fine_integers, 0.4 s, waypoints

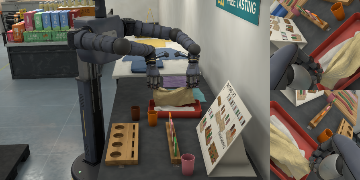R 441 26 140, 0 0 -100, 74 -68 0, 0, tips 15 43 122, 21 54 126, 4 56 123, -13 51 122, -28 52 110. L 598 143 141, 0 0 -100, -42 91 0, 0, tips 15 -38 123, 23 -49 125, 4 -49 124, -12 -47 122, -28 -49 109. Base. Camera 1495 -1416 785, -61 72 -35, 77 63 -4
44114,2568,14041,28741,12615,52,0,1512,4295,12176,2066,5437,12557,379,5584,12324,-1273,5112,12202,-2774,5236,10962,59849,14264,14064,6825,-30665,6,0,1467,-3751,12303,2330,-4900,12530,377,-4886,12382,-1223,-4701,12183,-2792,-4932,10933,0,0,0

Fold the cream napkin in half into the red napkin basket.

44767,1781,11974,28448,13262,36,0,1686,5145,11820,2003,4446,12173,379,5625,12316,-1274,5177,12203,-2761,5281,10963,59908,14208,11900,7588,-30477,-1,0,1653,-4916,11895,1975,-3800,12060,397,-4723,12296,-1223,-4696,12184,-2793,-4968,10937,32,0,3
